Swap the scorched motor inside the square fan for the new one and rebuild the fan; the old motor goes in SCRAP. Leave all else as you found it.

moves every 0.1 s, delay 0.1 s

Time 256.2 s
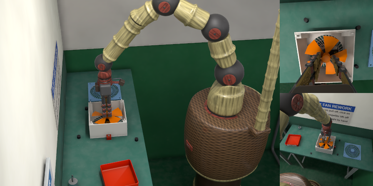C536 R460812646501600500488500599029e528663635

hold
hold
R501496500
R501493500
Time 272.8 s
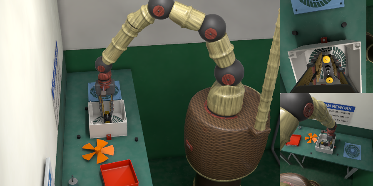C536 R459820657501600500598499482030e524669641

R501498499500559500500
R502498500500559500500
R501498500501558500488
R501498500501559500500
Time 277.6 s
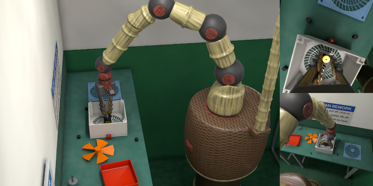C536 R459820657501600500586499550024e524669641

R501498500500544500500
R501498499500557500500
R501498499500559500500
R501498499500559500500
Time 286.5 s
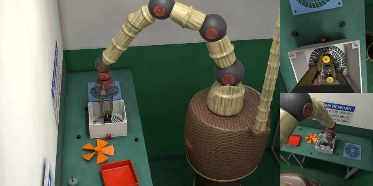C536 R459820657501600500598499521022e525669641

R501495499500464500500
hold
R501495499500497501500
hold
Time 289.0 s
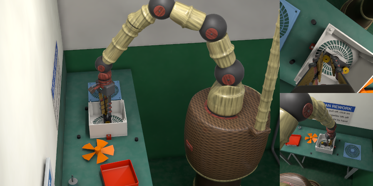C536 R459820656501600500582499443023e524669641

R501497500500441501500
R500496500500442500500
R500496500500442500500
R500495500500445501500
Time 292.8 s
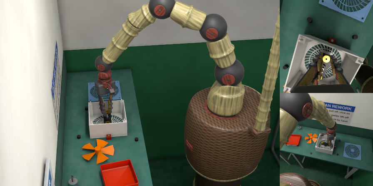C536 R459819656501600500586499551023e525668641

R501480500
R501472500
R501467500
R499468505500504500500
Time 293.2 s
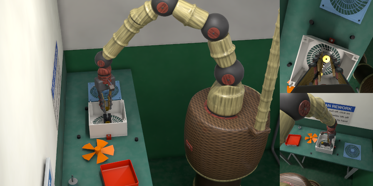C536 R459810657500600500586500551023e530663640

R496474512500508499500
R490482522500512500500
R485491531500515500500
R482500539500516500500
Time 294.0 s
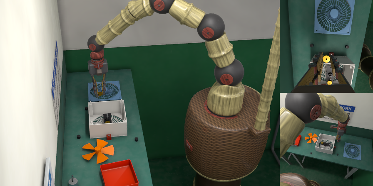C536 R448806679502600499598498518023e523671652

R496536511501508501500
R500538504
R501535500
R501527499
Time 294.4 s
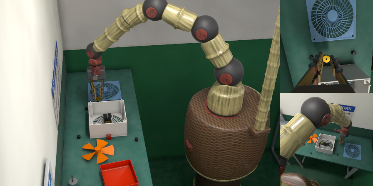C536 R446822684502600499600498508023e517681656

R501519499
R501510499
R502504499500500500511
hold
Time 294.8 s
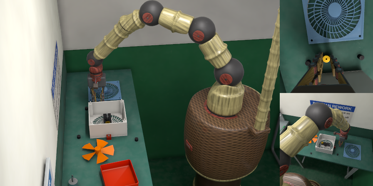C536 R446829684501600500600499508023e515685656

hold
hold
hold
hold
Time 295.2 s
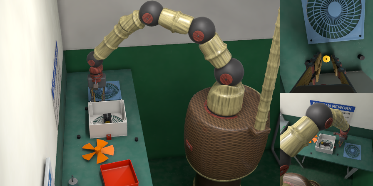C536 R446829684501600500600499508034e515685656

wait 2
R501497500
R501494500
R501487500
R501479499500500501496
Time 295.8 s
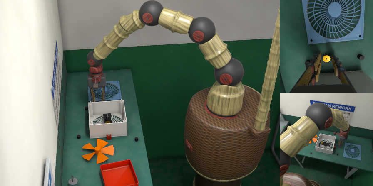C536 R446828684501600500600499508034e516684656

R501469499
R503461498
R503456494500502500500
R505457488500505499500
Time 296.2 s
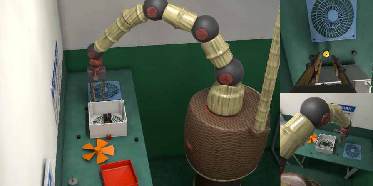C536 R446814683500600500600500507032e521675654

R508464477500508499500
R511471467500510499500
R516482456500512499500
R518489450500512500500
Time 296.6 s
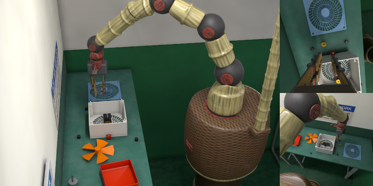C536 R450802671501600500600499494030e528665646

R520496446500513500500
R519500446499513500500
R518507449499513500500
R516513454499512500500
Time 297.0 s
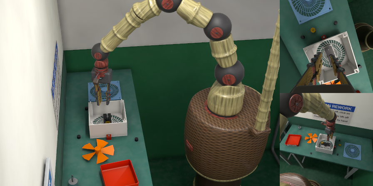C536 R457802649500600501597500476030e532660635

R513517463499511499500
R510517474499509499500
R507513485499506500500
R504506493
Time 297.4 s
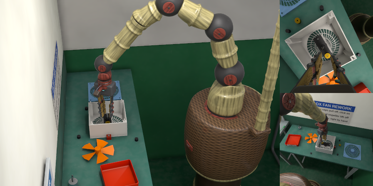C536 R461810637501600500593499463030e531661630

R501500498
R502499499500500500500
hold
hold
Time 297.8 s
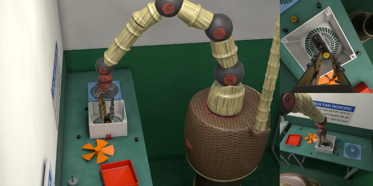C536 R462810637501600500593499463030e531662630

R501500499
R501503500
R501509500
R501515499
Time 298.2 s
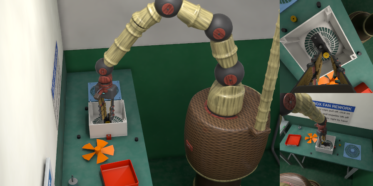C536 R461812637501600500593499463030e530663630

R501519499
R501518499500500500483
R501512500
R502506500
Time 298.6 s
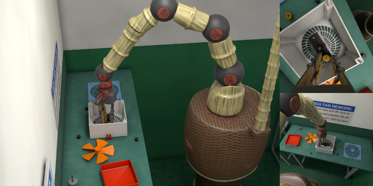C536 R461820636502600500593498463030e525667630

hold
hold
R501498499
hold
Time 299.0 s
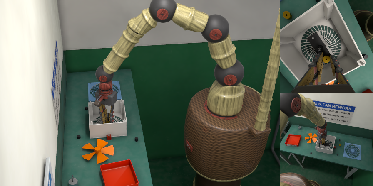C536 R461821637501600500593499463022e525668631

hold
R501498499500477501500
R501498500500454501500
R501498500500442501500
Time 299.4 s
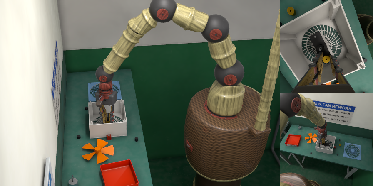C536 R461821637501600500600499492022e525668630

R501498500500441500505
R501498500500441500500
R501498500500441500500
R501498500500442500500
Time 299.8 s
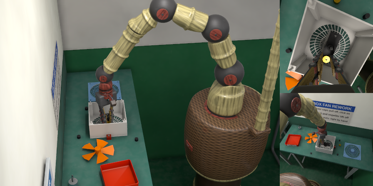C536 R461821637501600500573499568022e525668630

R501498500499442500500
R501498500499441500500
R502498500500441500500
R502497500500441501500
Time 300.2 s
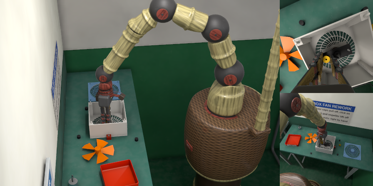C536 R461821637501600500499500600022e525668631

R502497500500441500500
R501497500500441500500
R501497500500441500500
R501497500500442500500
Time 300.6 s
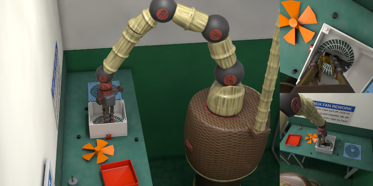C536 R461821636501600500425501567022e525668630

R501497500500442500500
R501497500500441500500
R501497500500441500500
R501497500500441500500
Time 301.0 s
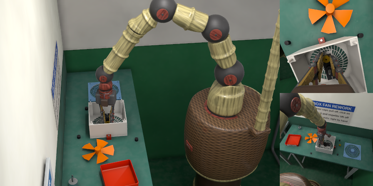C536 R461820636501600500400501490022e525668630

R501497500500445500510
R501497500500464500508
R501497500500485500500
hold
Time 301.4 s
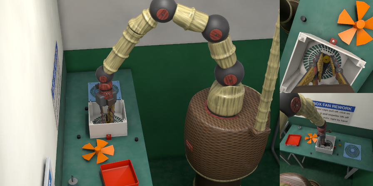C536 R461820636501600500419501441022e525668630

hold
hold
hold
hold
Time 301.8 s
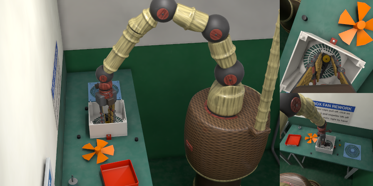C536 R461820637501600500419501441030e525667630

hold
R501499500500523500500
R502499500500546500500
R502499500500558500500
R502499500500558500500
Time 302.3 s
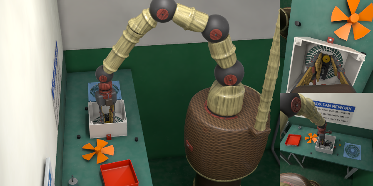C536 R461820637501600500402501478030e525668630

R501499500500559500500
R501498499500559500500
R501498499501559500500
R501498499501559500500
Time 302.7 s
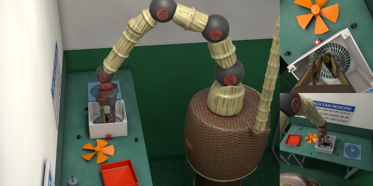C536 R461821636501600500418501557030e525668630

R501498500500559500500
R501498500500558500500
R502498500500558500500
R502499499500559500500
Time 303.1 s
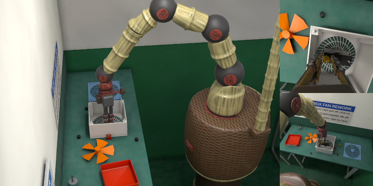C536 R461820637501600500487500599030e525668630

R501498499500559500500
R501498500500559500500
R501498500500559500500
R502498500500559500500
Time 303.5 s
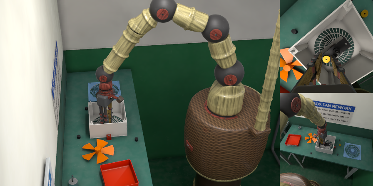C536 R461821637501600500565500576030e525668631

R501498499500558500500
R501498499501558500488
R501498499501559500500
R501498500500552500500
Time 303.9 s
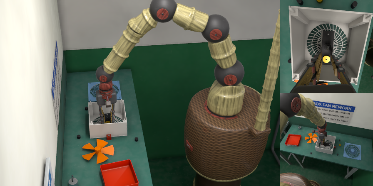C536 R461821636501600500600499504030e525668630

R501498500500513500500
R501498500500470500500
R501498499500446500500
R501498499500441501500
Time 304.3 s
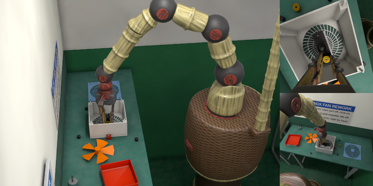C536 R461820637501600500600499502023e525668630

R501498499499441500500
R501498499500441500494
R501498499500442500500
R501498499500441500500
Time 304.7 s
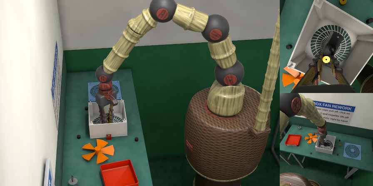C536 R461821637501600500566499576022e525668630

R501498499499441500500
R502498500499441500500
R502498500500442500500
R502498500500442500500
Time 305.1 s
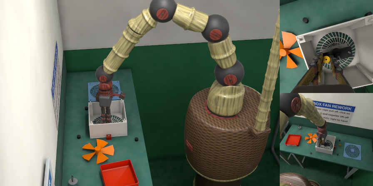C536 R461820637501600500489500599022e525668630

R502498500500441500500
R502498500500441500500
R502498500500441500500
R502498500500441500500
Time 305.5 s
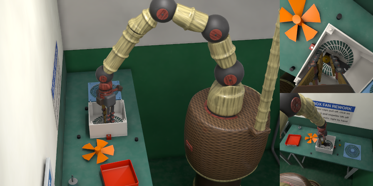C536 R461820636501600500419501559022e525668630

R502498500499441500500
R502498500499441500500
R502498500500441500500
R501498500500445500510
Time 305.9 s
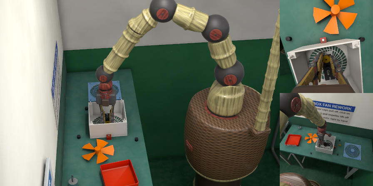C536 R461820636501600499402501480022e525668631

R501498500500464500508
Re491496499
R501498500501497501500
hold
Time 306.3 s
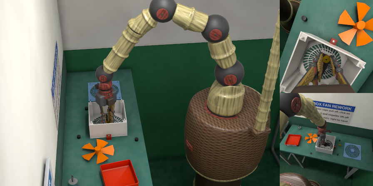C536 R461820636501600500419501441025e524667631

R502498500500500500500
hold
hold
hold
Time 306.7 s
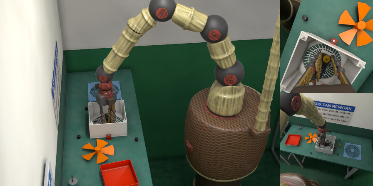C536 R461820637501600500419501441030e524667631

R501498499500523500500
R501498499500546500500
R501498499501558500500
R502499500501559500500
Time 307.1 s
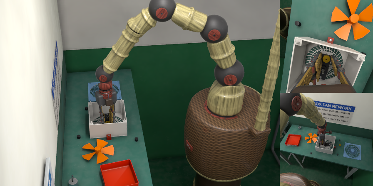C536 R461820636501600500402501478030e524667631

R502499500500559500500
R502498500500559500500
R501498500500559500500
R501498499500559500500
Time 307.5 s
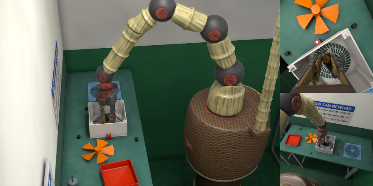C536 R462820637501600500418501557030e525667631

R501498499500559500500
R501498499500558500500
R501498500500558500500
R501499500500559500500
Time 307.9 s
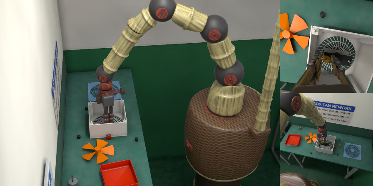C536 R461820636501600500487500599030e525667631

R501498500501559500500
R501498499500559500500
R501498499500559500500
R502499500500559500500
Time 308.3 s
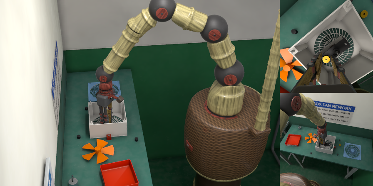C536 R461820636501600500565500576030e525667631

R502498500500558500500
R501498500500558500488
R501498499500559500500
R501499499500552500500
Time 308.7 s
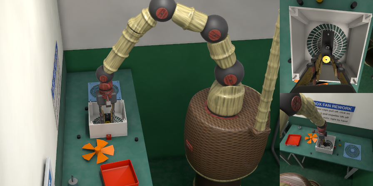C536 R461820637501600500600499504030e525667631

R501498499500513500500
R501498500500470500500
R502498500500446500500
R502498500500442500500
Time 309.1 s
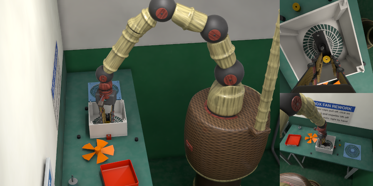C536 R461820636501600500600499502023e525667631

R501498500500441501500
R501498500500441501500
R501498500500441500494
R501498500500441500500
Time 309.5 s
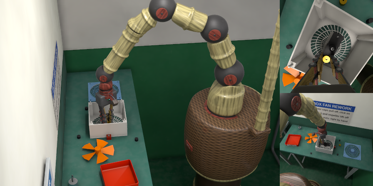C536 R461820636501600500566500576023e525667631

R501498500500442500500
R501498500500442500500
R501498500500441500500
R501498500500441500500
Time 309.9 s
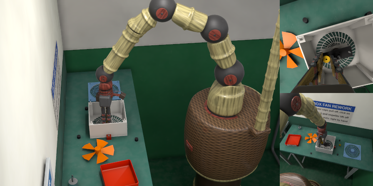C536 R461820636501600500489500599022e525667630

R501498500500441500500
R501498500500441500500
R501498500499441500500
R501498500499442500500
